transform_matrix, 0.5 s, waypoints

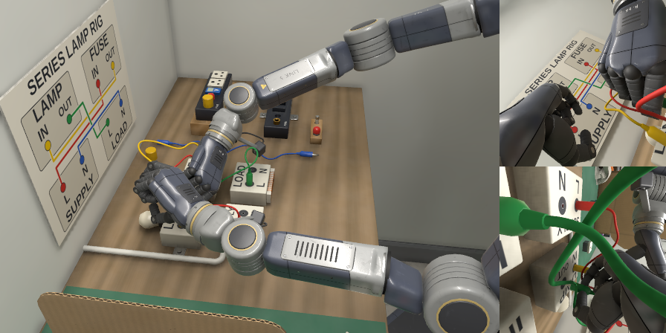R 704 10 68, 74 26 -62, -33 94 0, 1, tips 17 34 106, 18 57 108, 6 45 63, -10 43 56, -22 42 51. L 739 85 142, 83 -20 -52, -33 59 -74, 15, tips 17 -26 106, 18 -68 108, 6 -43 74, -10 -40 66, -21 -39 59. Base. Camera 467 650 698, 11 -77 -63, -99 -13 -1
right matrix: -0.580 -0.334 0.743 0.704 -0.208 0.943 0.262 0.010 -0.788 -0.003 -0.616 0.068; gripper: 0.001; thumb: 0.017 0.034 0.106; index: 0.018 0.057 0.108; middle: 0.006 0.045 0.063; ring: -0.010 0.043 0.056; little: -0.022 0.042 0.051
left matrix: -0.455 -0.326 0.829 0.739 -0.785 0.587 -0.199 0.085 -0.422 -0.741 -0.523 0.142; gripper: 0.015; thumb: 0.017 -0.026 0.106; index: 0.018 -0.068 0.108; middle: 0.006 -0.043 0.074; ring: -0.010 -0.040 0.066; little: -0.021 -0.039 0.059
base: 0.000 0.000 0.000

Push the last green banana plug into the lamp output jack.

right matrix: -0.581 -0.334 0.742 0.700 -0.209 0.942 0.262 0.008 -0.787 -0.003 -0.617 0.067; gripper: 0.000; thumb: 0.020 0.052 0.095; index: 0.022 0.040 0.097
left matrix: -0.455 -0.326 0.829 0.739 -0.784 0.588 -0.199 0.085 -0.423 -0.740 -0.523 0.142; middle: 0.006 -0.044 0.075; ring: -0.010 -0.040 0.065
